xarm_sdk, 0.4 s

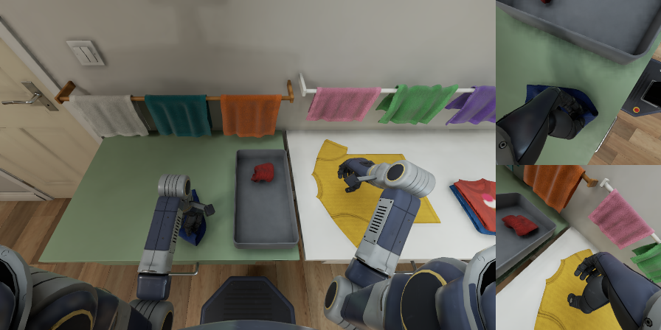R 443 -324 972, 0 0 -100, 100 9 0, 37, tips 15 21 124, 21 73 125, 4 73 125, -13 73 122, -28 76 109. L 313 199 855, -59 28 -76, -68 33 65, 0, tips 16 -43 122, 22 -57 125, 5 -57 124, -13 -53 121, -28 -55 109. Base. Head 0 55. Camera 105 -1 1559, 57 0 -82, 0 -100 0
right.set_servo_cartesian([443.0, -324.4, 972.4, -180.0, 0.0, 95.0])
right.set_gripper_position(326)
right.move_thumb(14.8, 20.9, 124.4)
right.move_index(21.2, 72.9, 125.2)
right.move_middle(3.9, 72.6, 125.1)
right.move_ring(-12.7, 73.1, 121.7)
right.move_little(-27.7, 75.6, 109.3)
left.set_servo_cartesian([313.4, 199.3, 854.6, 139.1, -0.2, -115.6])
left.set_gripper_position(0)
left.move_thumb(16.2, -43.0, 122.3)
left.move_index(21.9, -57.4, 124.8)
left.move_middle(4.5, -57.3, 124.1)
left.move_ring(-12.7, -52.9, 121.4)
left.move_little(-27.9, -55.3, 109.4)
base.move(0.0, 0.0, 0.0)
head.move(0.0, 55.0)

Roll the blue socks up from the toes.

right.set_servo_cartesian([443.0, -324.3, 972.4, -180.0, 0.0, 95.0])
right.set_gripper_position(329)
right.move_thumb(14.9, 20.8, 124.4)
right.move_index(21.1, 72.2, 125.1)
right.move_middle(4.0, 72.6, 125.1)
right.move_ring(-12.6, 73.2, 121.7)
right.move_little(-27.6, 75.0, 109.3)
left.set_servo_cartesian([323.7, 193.9, 841.1, 127.9, -0.1, -113.9])
left.move_thumb(17.4, -59.3, 115.1)
left.move_index(20.6, -46.3, 121.1)
left.move_middle(4.7, -53.3, 122.3)
left.move_ring(-12.7, -53.6, 121.4)
left.move_little(-27.8, -55.3, 109.4)
